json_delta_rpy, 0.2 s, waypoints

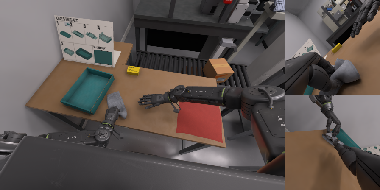R 437 -5 816, -2 24 -97, -6 97 24, 25, tips 47 87 63, 22 121 81, 3 129 86, -15 122 81, -34 104 70. L 365 191 824, 47 1 -88, -88 -1 -47, 9, tips 14 -26 106, 18 -48 107, 3 -47 106, -11 -46 103, -23 -41 92. Base. Head 8 59. Camera 120 11 1472, 51 7 -86, 14 -99 0

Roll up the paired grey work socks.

{"right": {"position": {"x": 0.0, "y": -0.1, "z": 0.0}, "thumb": {"thumb_x": 0.5, "thumb_y": 0.0, "thumb_z": -0.4}, "index": {"index_x": 0.0, "index_y": -0.1, "index_z": 0.1}, "middle": {"middle_x": 0.0, "middle_y": -0.7, "middle_z": -0.3}, "ring": {"ring_x": 0.1, "ring_y": -0.1, "ring_z": 0.1}, "little": {"little_x": -0.5, "little_y": 0.0, "little_z": -0.6}}, "left": {"position": {"x": -1.2, "y": -5.5, "z": 1.4}, "rotation": {"roll": -0.2, "pitch": 3.3, "yaw": -7.3}, "grip": 0.00, "thumb": {"thumb_x": -1.4, "thumb_y": -6.5, "thumb_z": -1.5}, "index": {"index_x": -0.5, "index_y": 6.3, "index_z": -2.1}, "middle": {"middle_x": 0.7, "middle_y": 3.0, "middle_z": -1.5}, "ring": {"ring_x": 0.7, "ring_y": 1.5, "ring_z": -0.6}, "little": {"little_x": 0.5, "little_y": -0.5, "little_z": -0.1}}, "base": {"forward": 0.0, "left": -0.2, "turn_left": 0.0}}
